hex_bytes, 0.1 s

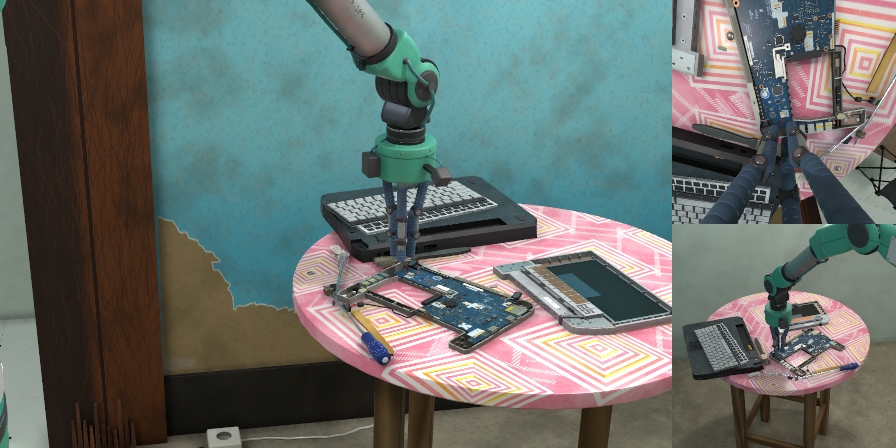R 119 772 1731, 0 100 0, -16 0 -99, 15. Camera 821, 0 39 92, 100 -1 0

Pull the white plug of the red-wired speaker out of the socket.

81F812838800800800E24
